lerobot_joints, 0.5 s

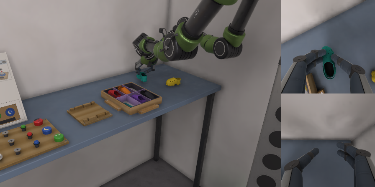R joints 33 11 91 45 -80 56, 619 -464 132, 61 -27 -74, -28 -95 12, 45, tips 0 -32 145, 12 30 147, -12 31 147. L joints -37 33 51 39 -67 51, 600 -243 71, 49 -33 -81, -75 -63 -20, 16, tips 0 16 144, 12 -14 145, -12 -20 147. Torso joints 688. Base. Camera -73 990 594, 44 -79 -42, -87 -50 4
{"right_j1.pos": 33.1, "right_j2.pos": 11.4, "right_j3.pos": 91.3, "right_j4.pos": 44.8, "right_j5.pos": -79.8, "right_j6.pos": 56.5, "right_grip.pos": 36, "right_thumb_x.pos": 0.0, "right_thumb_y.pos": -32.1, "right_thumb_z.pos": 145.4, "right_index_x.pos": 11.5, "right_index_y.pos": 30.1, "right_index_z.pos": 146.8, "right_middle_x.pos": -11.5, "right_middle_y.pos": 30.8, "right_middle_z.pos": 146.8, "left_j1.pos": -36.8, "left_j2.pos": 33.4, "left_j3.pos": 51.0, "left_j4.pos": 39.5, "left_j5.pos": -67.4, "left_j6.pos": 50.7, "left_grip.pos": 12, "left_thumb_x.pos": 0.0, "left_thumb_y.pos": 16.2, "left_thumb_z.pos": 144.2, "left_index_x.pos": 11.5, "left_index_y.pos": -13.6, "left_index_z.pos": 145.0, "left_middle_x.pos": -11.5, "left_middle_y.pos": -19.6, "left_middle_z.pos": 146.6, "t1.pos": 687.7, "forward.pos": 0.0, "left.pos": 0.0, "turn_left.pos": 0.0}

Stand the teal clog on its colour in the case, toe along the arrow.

{"right_j1.pos": 33.1, "right_j2.pos": 11.3, "right_j3.pos": 91.3, "right_j4.pos": 44.8, "right_j5.pos": -79.8, "right_j6.pos": 56.5, "right_grip.pos": 36, "right_thumb_x.pos": 0.0, "right_thumb_y.pos": -31.6, "right_thumb_z.pos": 145.4, "right_index_x.pos": 11.5, "right_index_y.pos": 30.4, "right_index_z.pos": 146.9, "right_middle_x.pos": -11.5, "right_middle_y.pos": 31.2, "right_middle_z.pos": 146.8, "left_j1.pos": -32.4, "left_j2.pos": 41.5, "left_j3.pos": 44.1, "left_j4.pos": 24.9, "left_j5.pos": -78.3, "left_j6.pos": 12.7, "left_grip.pos": 0, "left_thumb_x.pos": 0.0, "left_thumb_y.pos": 8.7, "left_thumb_z.pos": 142.2, "left_index_x.pos": 11.5, "left_index_y.pos": -11.1, "left_index_z.pos": 144.1, "left_middle_x.pos": -11.5, "left_middle_y.pos": -9.0, "left_middle_z.pos": 143.6, "t1.pos": 687.7, "forward.pos": 0.1, "left.pos": 0.1, "turn_left.pos": 0.0}
